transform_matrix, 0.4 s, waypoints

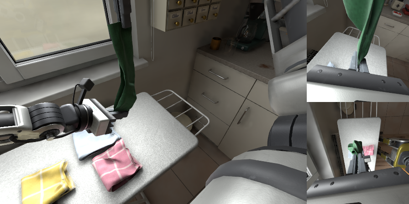R 437 -219 1262, 0 0 -100, -98 -17 -1, 4. L 420 -166 1007, 11 -84 -53, -99 -13 0, 4. Base. Head -37 43. Camera 106 -50 1353, 58 -44 -68, -60 -80 0
right matrix: 0.173 -0.985 0.005 0.437 -0.985 -0.173 0.003 -0.219 -0.002 -0.005 -1.000 1.262; gripper: 0.004
left matrix: 0.068 -0.992 0.111 0.420 -0.524 -0.130 -0.842 -0.166 0.849 -0.001 -0.528 1.007; gripper: 0.004
base: 0.000 0.000 0.000
head: -0.649 0.750

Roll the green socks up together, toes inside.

right matrix: 0.172 -0.985 0.005 0.437 -0.985 -0.172 0.003 -0.220 -0.002 -0.006 -1.000 1.262; gripper: 0.000
left matrix: 0.067 -0.992 0.110 0.420 -0.522 -0.129 -0.843 -0.166 0.850 -0.002 -0.526 1.007; gripper: 0.000
